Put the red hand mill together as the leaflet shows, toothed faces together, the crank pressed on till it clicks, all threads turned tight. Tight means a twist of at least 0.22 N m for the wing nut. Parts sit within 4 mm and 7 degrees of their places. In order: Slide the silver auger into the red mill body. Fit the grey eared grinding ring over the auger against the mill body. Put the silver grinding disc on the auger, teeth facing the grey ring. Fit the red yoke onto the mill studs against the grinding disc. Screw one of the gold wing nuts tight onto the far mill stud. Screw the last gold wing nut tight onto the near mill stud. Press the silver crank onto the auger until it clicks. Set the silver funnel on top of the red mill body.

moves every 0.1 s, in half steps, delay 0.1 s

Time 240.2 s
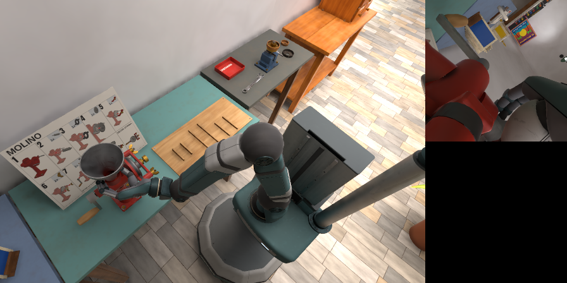C556 R433679334423479560439498421040t516518624i522571625m505576625e539611325

hold
hold
R500502500t501518496i499488497m499496499
Rt500506499i500496499m500499499
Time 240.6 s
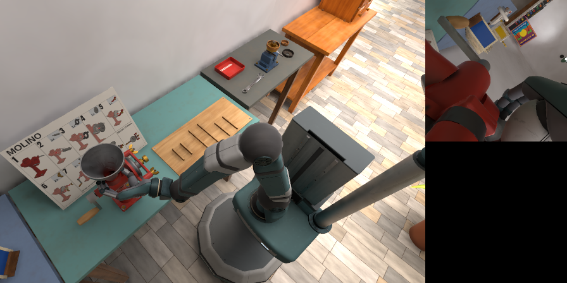C556 R433679334423479560439499421040t516518624i522571625m505576625e538611325

Rt500499500i500501500m500501500
Rt500497500i500503500m500503500
R500500500t499495500i500505500m500505500
Rt498484499i500521499m500518500
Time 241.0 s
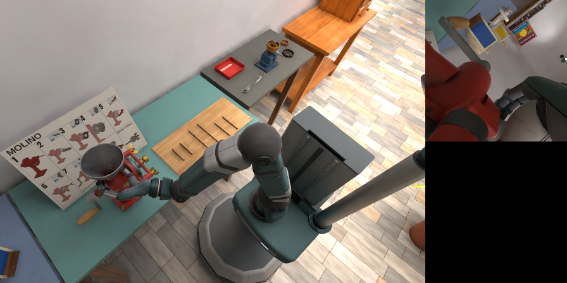C556 R433679334423479560439499421045t517515624i522573625m505578625e538611325

Rt498483499i500518500m499520500
Rm499514500
Rt499497500m499501500
R501500498t500502501m500495500
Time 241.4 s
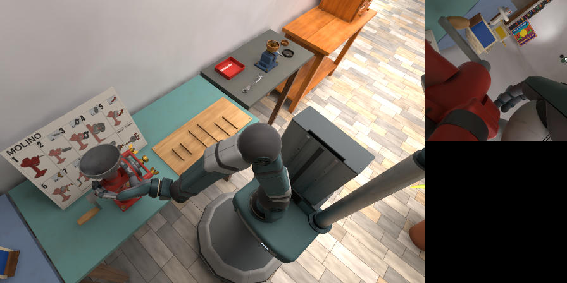C556 R433679334423479560439499421081t515499624i522591625m504597625e538611325

R512500490500498500500
R525500480500496500500t500502500
R536500465500492500500m500499500
R538500453500490500500t500501500
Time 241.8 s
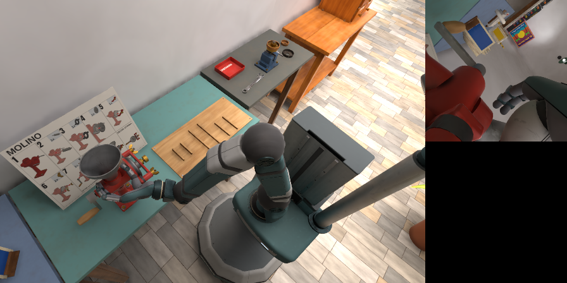C556 R438679330421479558441499419075t515502624i522591625m504592625e541610324

R532500445500488500500
R523500443500486500500
R515500450500488500500
R511500459500490500500
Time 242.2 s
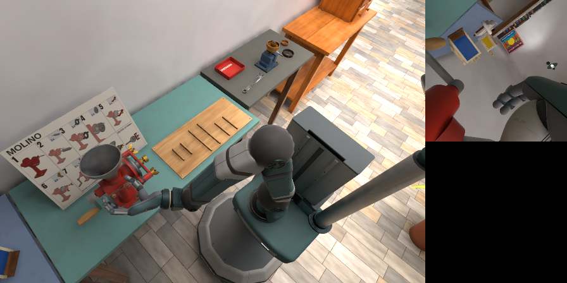C556 R443680319416479551448499414074t515502624i522591625m504592625e544609321

R507500475
hold
R499500498
hold
R500496500
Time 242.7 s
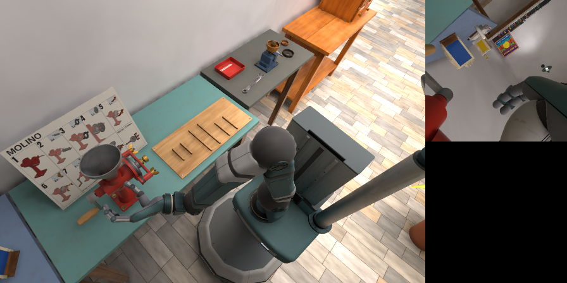C556 R444679316415479549451499413074t515502624i522591625m504592625e545609321

R502482501498500492500
R503464503496500485500
R506442505493500477500
R506428507491500469500
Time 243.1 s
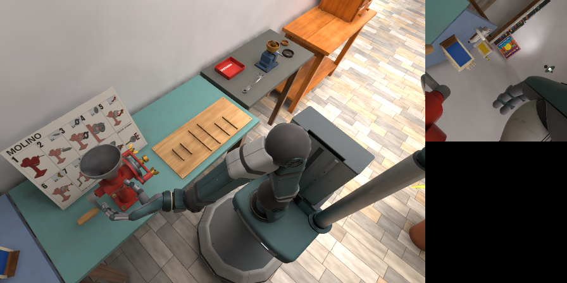C556 R444675316414486549451500413074t515502624i522592625m504592625e552607322

R509418508489502464500
R509418510491504461500
R504428515491506461500
R503440524489508462500
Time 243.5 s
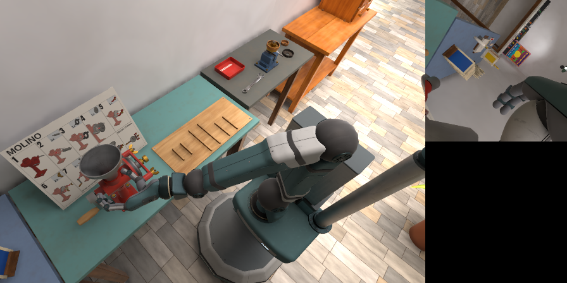C556 R446659318414511551450507414074t515502624i522591625m504592625e579605325

R498456536489512464500
R496468545490516465500
R492482550488518466500
R491490555489518468500
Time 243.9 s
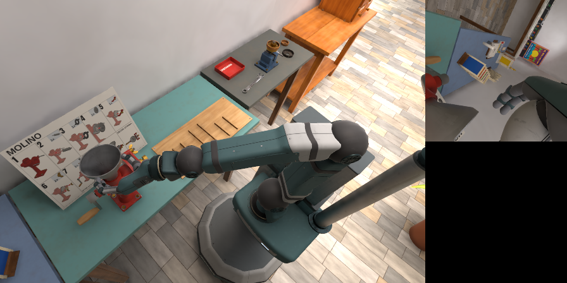C556 R446651326426536556445514418074t515502625i522591625m504592625e586606325

R490494553492518473500
R491496548493516477500
R493498540492514481500
R494500531494510485500
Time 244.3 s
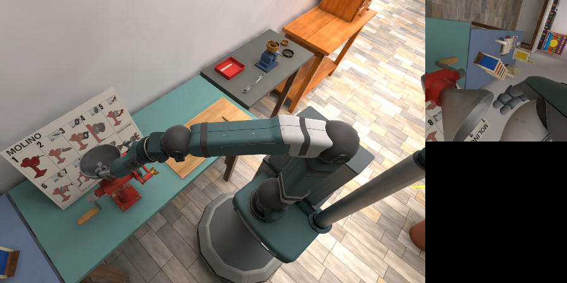C556 R444650336441553561439520424074t515502624i522591625m504592625e580605324

R502508514
R510516499
R512516492500498500500
R512514490
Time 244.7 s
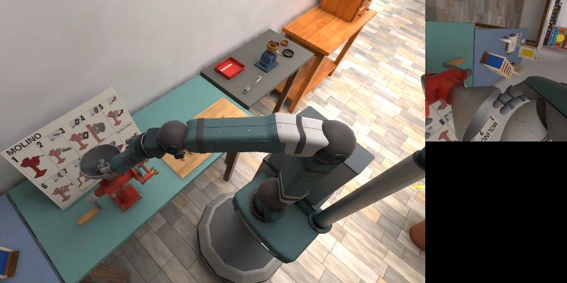C556 R445653338446557562437522425074t515502624i522591625m504592625e577605324

R510512491500498500500
R510510491500498500500
R508510491500498500500
R508510491500498500500
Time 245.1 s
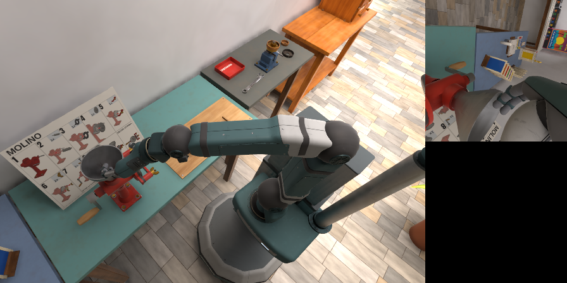C556 R448655336445557561439522424074t515502625i522592625m504592625e580605324

R508508491500498500500
R508506491500498500500
R507506494
R505506494
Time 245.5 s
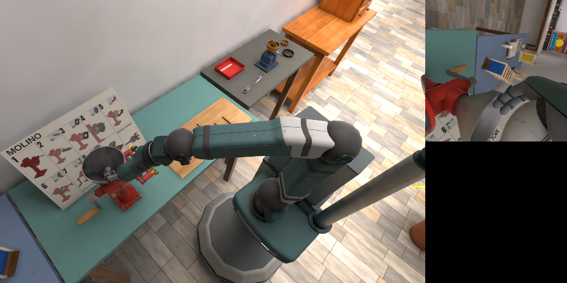C556 R449657335444557560440522423074t515502624i522592625m504592625e581605324

R503504497
hold
hold
hold
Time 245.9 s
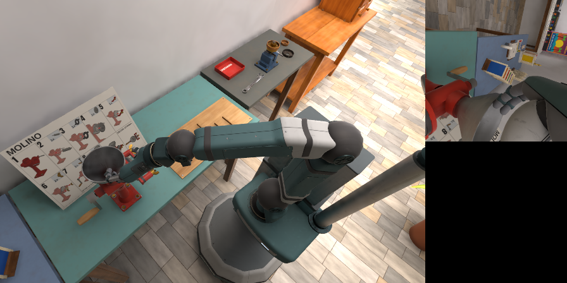C556 R450657334444557560440521423074t515502625i521592625m504592625e582605324

R500482500499500498500
R501466498500500494500
R518458482500496487500
R534458465499492484500
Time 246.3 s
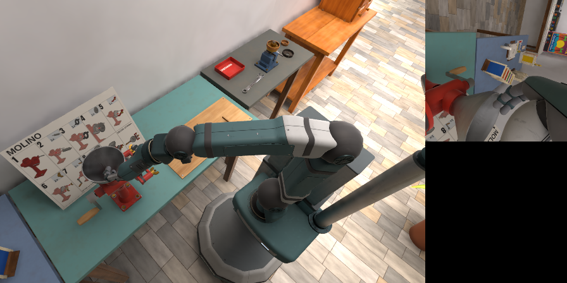C556 R450653334445559560441523423074t515502625i521592625m504592625e582605324

R544460458501490481500
R544466458501488481500
R537474462501490483500
R528480469500492487500
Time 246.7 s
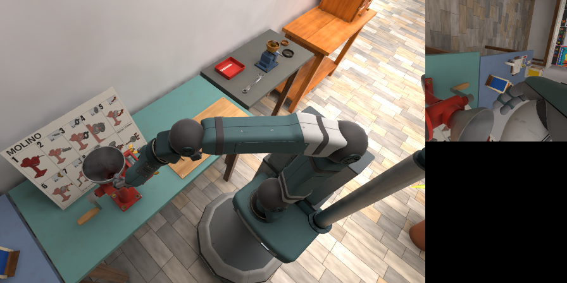C556 R459645325449565556450531419074t515502625i521592625m504592625e585606325

R516488483
hold
R499500498
hold
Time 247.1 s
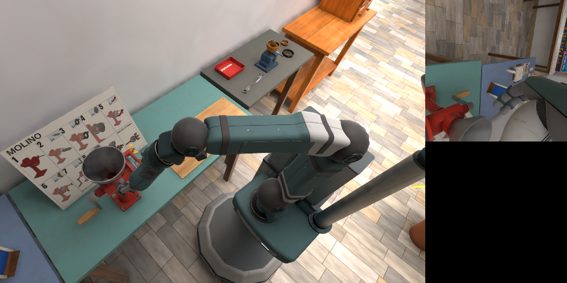C556 R462643322450567555454533418074t515502625i521592625m504592625e586606326

hold
hold
hold
hold
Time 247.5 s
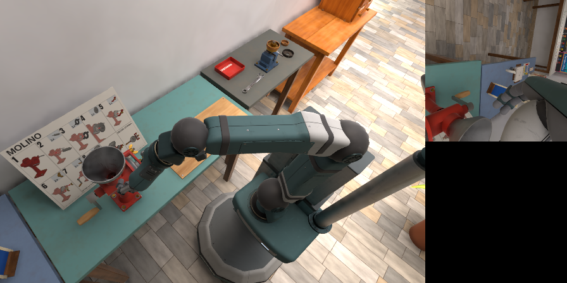C556 R462643322450567555454533418074t515502625i521592625m504592625e586606326

hold
hold
hold
hold
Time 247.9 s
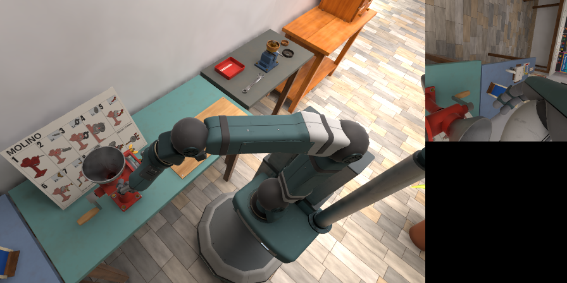C556 R462643322450567555454533418074t515502624i521592625m504592625e586606326

done
